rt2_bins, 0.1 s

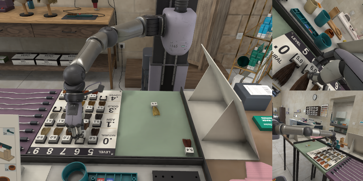R 638 -417 917, -10 1 -100, 99 -1 -10, 19, tips 13 23 105, 20 54 106, 6 55 105, -8 35 50. Base. Camera 1108 -225 1433, -82 0 -58, -1 100 1

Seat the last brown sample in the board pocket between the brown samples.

0 128 128 128 129 129 128 242 128 128 128 128 128 128 128 128 128 128 128 128 128 128 128
